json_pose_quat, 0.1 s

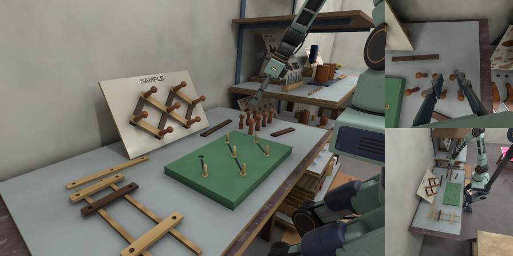R 461 -199 840, 38 12 -92, 31 -95 1, 37. Base. Camera 25 705 1073, 63 -69 -36, -74 -67 0
{"arm": {"position": [0.461, -0.199, 0.840], "rotation": [0.029, -0.967, -0.154, -0.203], "gripper": 0.037}, "base": [0.000, 0.000, 0.000]}

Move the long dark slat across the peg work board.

{"arm": {"position": [0.474, -0.197, 0.839], "rotation": [0.050, -0.948, -0.232, -0.212]}}
